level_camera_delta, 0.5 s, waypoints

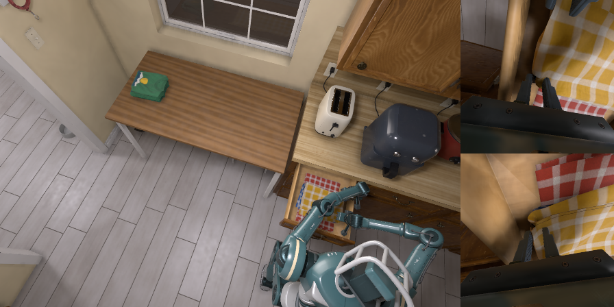R 697 1502 282, 6 96 28, -96 -2 27, 21. L 735 1505 394, -8 100 -2, -96 -7 26, 21. Base. Camera 2278, 2 91 42, 100 -2 0

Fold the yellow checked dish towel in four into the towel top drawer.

R460402489495503500500 L458401503501502494500 B500500500
